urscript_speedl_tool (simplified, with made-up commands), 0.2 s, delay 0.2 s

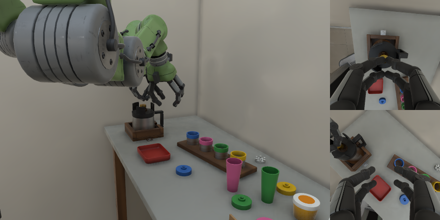R 12 219 921, 21 91 37, 92 -5 -39, 42, tips 18 -29 147, 18 29 147, -18 29 147, -18 -29 147. L -88 246 1077, 6 100 4, 92 -7 40, 0, tips 18 7 144, 18 -7 143, -18 -7 143, -18 7 143. Base. Camera 1258, 0 27 96, 100 0 0

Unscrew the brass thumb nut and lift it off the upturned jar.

right: speedl(in_tool([0.000, 0.000, 0.000, 0.00, 0.00, 0.00]), a=5)
right: rq_move(171)
right: set_thumb([0.000, 0.000, 0.000])
right: set_index([0.000, 0.000, 0.000])
right: set_middle([0.000, 0.000, 0.000])
right: set_ring([0.000, 0.000, 0.000])
left: speedl(in_tool([0.011, -0.002, 0.069, 0.08, -0.03, 0.20]), a=5)
left: rq_move(232)
left: set_thumb([0.000, 0.000, 0.000])
left: set_index([0.000, 0.000, 0.000])
left: set_middle([0.000, 0.000, 0.000])
left: set_ring([0.000, 0.000, 0.000])
set_base([0.000, 0.000, 0.00])
